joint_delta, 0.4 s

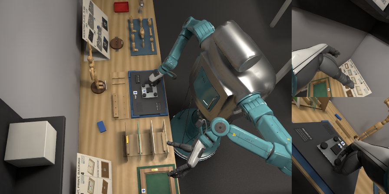R joints -23 47 -22 125 -3 -55 57, 288 -287 54, -3 1 -100, 100 -9 -3, 16, tips 14 25 124, 18 68 125, 7 44 70. L joints -16 120 45 125 65 -72 156, 510 310 608, 79 -37 -49, -37 -92 11, 96, tips 15 12 123, 21 -106 124, 4 -106 125. Torso joints 392. Base. Camera 705 472 1591, -19 -40 -90, -92 38 3

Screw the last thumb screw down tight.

R500499499501499498500484t490513500i510487499m500500500 L501497499500499500498500 B500500500
